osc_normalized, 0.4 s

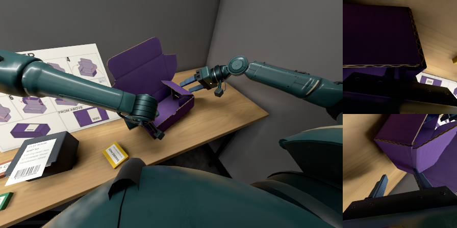R 511 -218 93, 43 70 -57, -22 70 68, 69. L 435 18 22, 55 16 -82, -30 96 -1, 21. Base. Head -16 48. Camera 103 -23 399, 65 -19 -74, -28 -96 0

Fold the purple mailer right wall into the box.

[-0.003, 0.006, 0.001, -0.004, 0.004, 0.006, -0.31, 0.002, 0.003, 0.000, -0.005, 0.000, -0.007, 0.72, 0.000, 0.000, 0.000, 0.000, 0.000]
